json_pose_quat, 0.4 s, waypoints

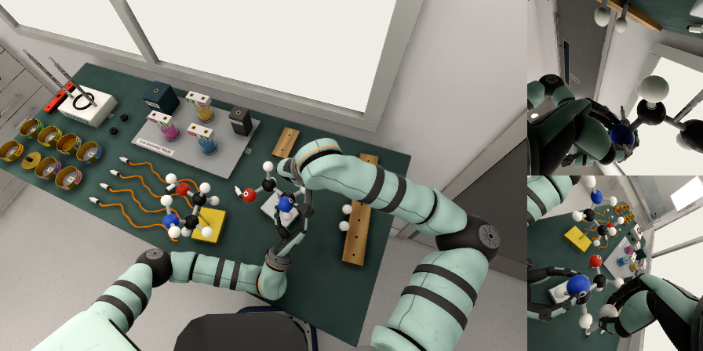R 450 -165 237, 11 -25 -96, 59 79 -14, 19, tips 13 21 105, 17 52 106, 3 53 105. L 404 -133 185, 82 20 54, -8 97 -24, 30, tips 13 -18 104, 18 -60 105, 3 -60 105. Base. Camera 148 -155 850, 46 10 -88, -2 -99 -13
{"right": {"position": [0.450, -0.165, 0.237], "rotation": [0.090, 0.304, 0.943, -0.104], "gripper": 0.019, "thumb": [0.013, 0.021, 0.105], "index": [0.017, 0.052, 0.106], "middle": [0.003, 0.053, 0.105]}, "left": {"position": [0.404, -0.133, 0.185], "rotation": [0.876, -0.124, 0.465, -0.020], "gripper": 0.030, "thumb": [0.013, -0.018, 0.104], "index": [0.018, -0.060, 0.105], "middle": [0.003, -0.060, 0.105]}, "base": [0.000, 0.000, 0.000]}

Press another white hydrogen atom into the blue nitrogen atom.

{"right": {"position": [0.437, -0.089, 0.248], "rotation": [0.066, 0.225, 0.947, -0.220], "gripper": 0.004, "thumb": [0.015, 0.038, 0.100], "index": [0.017, 0.041, 0.102], "middle": [0.003, 0.049, 0.103]}, "left": {"position": [0.403, -0.133, 0.185], "gripper": 0.015, "thumb": [0.014, -0.033, 0.100], "index": [0.017, -0.050, 0.103], "middle": [0.003, -0.055, 0.104]}}
